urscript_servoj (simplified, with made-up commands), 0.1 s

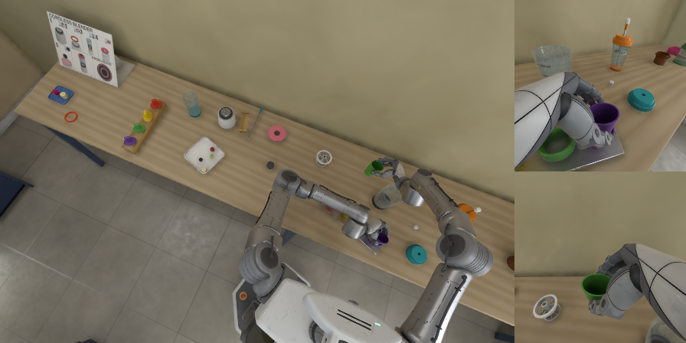R joints 111 20 -138 64 -120 -11 -41, 774 74 222, -5 66 -75, 100 7 0, 41, tips 14 22 134, 25 79 136, 7 79 135, -11 74 131. L joints 57 29 -70 101 -153 47 -78, 555 -138 93, -6 -65 -75, -100 9 -1, 52, tips 13 -17 134, 25 -85 136, 7 -85 136, -11 -84 131. Torso joints 831. Base. Camera 50 238 1365, 30 21 -93, 62 -78 2
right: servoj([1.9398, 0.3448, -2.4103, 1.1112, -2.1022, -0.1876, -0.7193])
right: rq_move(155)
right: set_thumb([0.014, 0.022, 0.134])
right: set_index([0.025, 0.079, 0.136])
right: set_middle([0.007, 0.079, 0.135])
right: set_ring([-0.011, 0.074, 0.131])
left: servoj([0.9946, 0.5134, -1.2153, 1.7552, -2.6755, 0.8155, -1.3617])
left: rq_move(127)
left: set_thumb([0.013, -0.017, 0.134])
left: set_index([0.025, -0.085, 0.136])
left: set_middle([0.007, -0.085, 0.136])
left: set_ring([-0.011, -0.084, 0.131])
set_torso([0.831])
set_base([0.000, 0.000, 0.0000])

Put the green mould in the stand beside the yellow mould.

right: servoj([1.9403, 0.3454, -2.4099, 1.1121, -2.1020, -0.1871, -0.7199])
right: rq_move(191)
right: set_thumb([0.012, 0.028, 0.133])
right: set_index([0.024, 0.076, 0.135])
right: set_middle([0.007, 0.076, 0.135])
right: set_ring([-0.011, 0.073, 0.131])
left: servoj([1.0321, 0.5466, -1.1871, 1.8134, -2.6296, 0.8705, -1.3521])
left: rq_move(129)
left: set_index([0.025, -0.084, 0.136])
left: set_middle([0.006, -0.085, 0.136])
left: set_ring([-0.011, -0.085, 0.131])
set_base([0.000, 0.000, -0.0003])
